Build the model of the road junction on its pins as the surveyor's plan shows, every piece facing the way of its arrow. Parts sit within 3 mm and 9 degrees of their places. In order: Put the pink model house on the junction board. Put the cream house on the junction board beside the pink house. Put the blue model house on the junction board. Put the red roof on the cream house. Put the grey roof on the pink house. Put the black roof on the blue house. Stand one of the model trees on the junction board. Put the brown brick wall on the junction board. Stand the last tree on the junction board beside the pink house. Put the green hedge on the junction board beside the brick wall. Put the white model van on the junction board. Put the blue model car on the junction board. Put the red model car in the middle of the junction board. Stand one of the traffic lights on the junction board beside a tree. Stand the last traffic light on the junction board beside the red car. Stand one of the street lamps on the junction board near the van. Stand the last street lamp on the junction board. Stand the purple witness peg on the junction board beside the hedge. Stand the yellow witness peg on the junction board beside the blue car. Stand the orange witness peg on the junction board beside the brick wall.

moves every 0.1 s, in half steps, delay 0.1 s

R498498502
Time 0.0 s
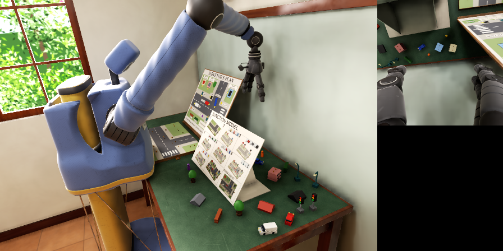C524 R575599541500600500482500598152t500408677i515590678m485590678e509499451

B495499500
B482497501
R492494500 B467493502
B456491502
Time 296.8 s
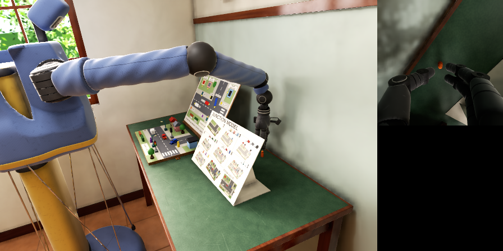C524 R582666522499600500443500418023t500476677i515521678m485521678e502537459

hold
R500510500
R502522500
R502538502
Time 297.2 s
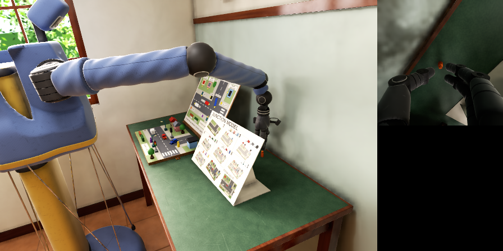C524 R582666522500600500443500418023t500476677i515521678m485521678e502537459

R500546502
R496544501
R496528499
R496512499
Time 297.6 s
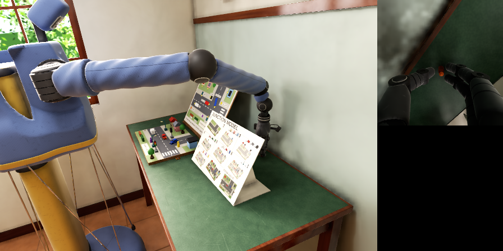C524 R583676522499600500443500418023t500476677i515521678m485521678e503544462

hold
hold
Rt500504500i500496500m500496500
R498496502t500505500i500495500m500495500
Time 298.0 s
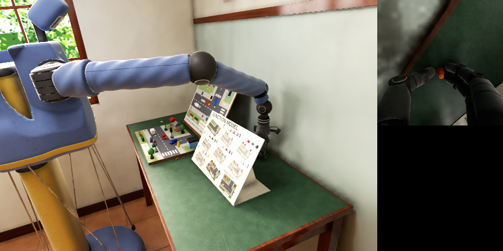C524 R583678522500600500443500418023t500476677i515521678m485521678e503545462

Rt500505500m500495500
Rt500505500i500495500m500495500
Rt500505500i500495500m500495500
Rt500505500i500495500m500495500
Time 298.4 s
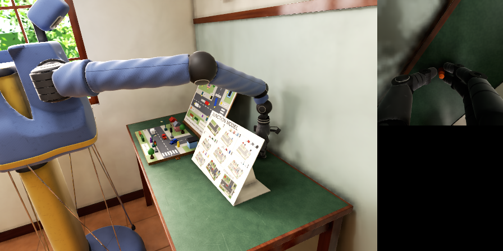C524 R583678522500600500443500418011t500482676i515516678m485516678e503545462

Rt500505500i500495500m500495500
Rt500499500i500495500m500495500
Rt500502499i500499499m500498499
Rt500505498i500497498m500497498
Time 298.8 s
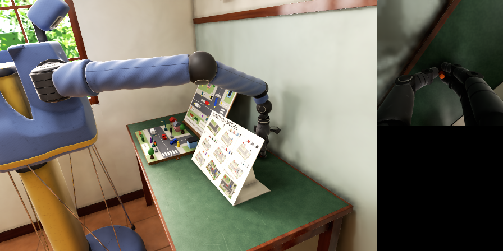C524 R583678522500600500443500418004t500485677i515511679m485511679e503545462

hold
Rt500506498m500497499
Ri500496499
hold
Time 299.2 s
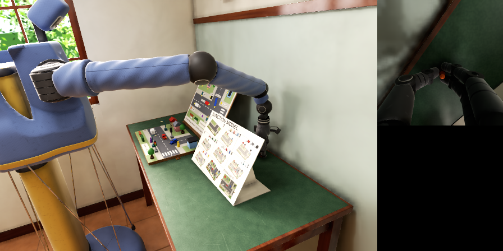C524 R583678522500600500443500418001t500487676i515512678m485510678e503545462

hold
hold
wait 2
R496494499
hold
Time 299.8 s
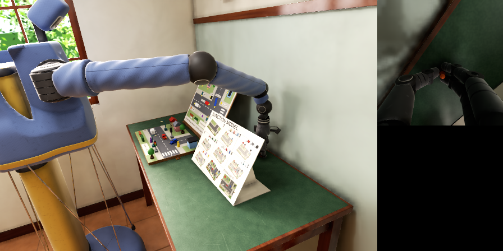C524 R583678522500600500443500418001t500487676i515512678m485510678e503545462

hold
hold
R496482501
R493464503
R485438505500500498500
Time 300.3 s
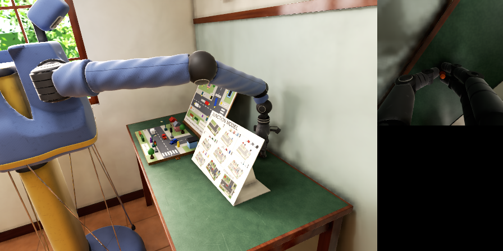C524 R583677522500600500443500418001t500487676i515512678m485510678e503544461

R470420508
R453400519502502500500
R441394529504504501500
R431394537504506503500
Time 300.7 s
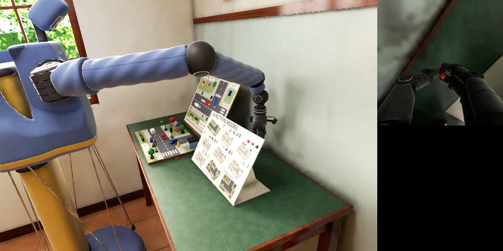C524 R577661524501600501443502418001t500487676i515512678m485510678e501534454

R427398540504506503500e491446482
R424400546504506503500
R421402547504508503500
R416408551503508505500
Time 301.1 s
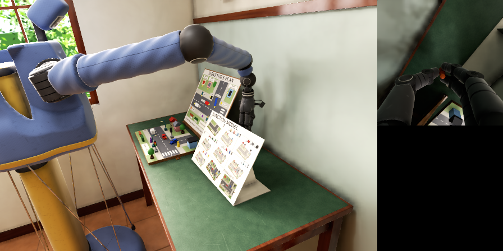C524 R563640532502600504439504421001t500487676i515512678m485510678e499521446

R417412557503506505500e491456504
R416420563501506504500e489438524
R413430570502506502500e491442535
R408448582499504504500e496464542
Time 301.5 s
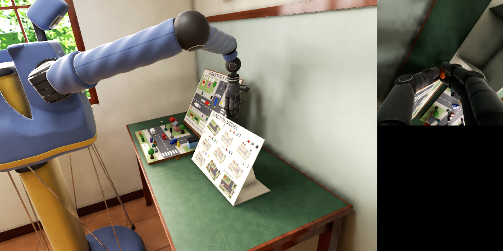C524 R546622543501600506435505424001t500487676i515512678m485510678e496510445

R406468583e502484553
R402490584497500504500e504492560
R396506579497500504500e499478567
R391516574497500504500e498480569
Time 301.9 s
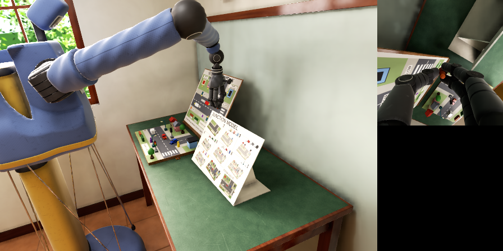C524 R527615560500600505434504425001t500487676i515512678m485510678e495503455

R390522570e501496566
R391526566499500504500e504512560
R389530564
R392532562498498502500
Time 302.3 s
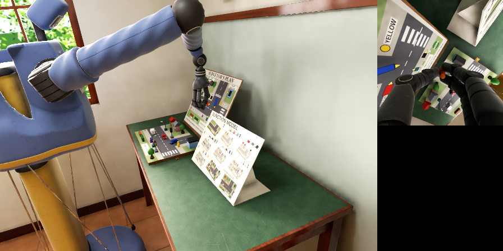C524 R505620575498600504434502425001t500487676i515512678m485510678e495501470

R390534562
R389534564
R389534564500500502500e496524583
R392536562
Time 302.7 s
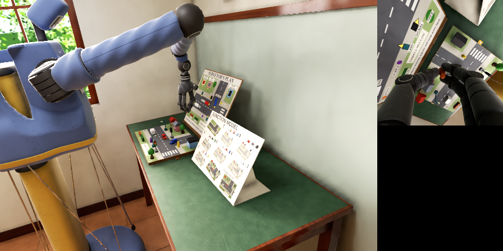C524 R483628588498600502434500425001t500487676i515512678m485510678e496505485

R392536562498498502500
R390538562
R391536564
R392538562500498500500e477534595
